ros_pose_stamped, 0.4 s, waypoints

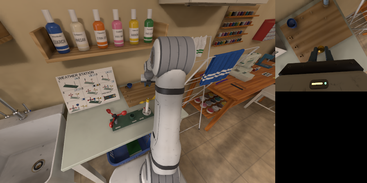R 592 -194 166, 35 -14 -93, -38 -93 0, 25. Base. Camera 3 120 660, 71 -27 -65, -36 -93 0
pose: {position: {x: 0.5916, y: -0.1943, z: 0.1659}, orientation: {x: 0.963, y: -0.188, z: 0.189, w: 0.037}}
gripper: {position: 0.0246}
base: {forward: 0.0000, left: 0.0000, turn_left: 0.000}

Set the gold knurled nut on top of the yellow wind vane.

pose: {position: {x: 0.4869, y: -0.1493, z: 0.1942}, orientation: {x: 0.962, y: -0.192, z: 0.189, w: 0.038}}
gripper: {position: 0.0000}
base: {forward: 0.0001, left: 0.0000, turn_left: -0.001}
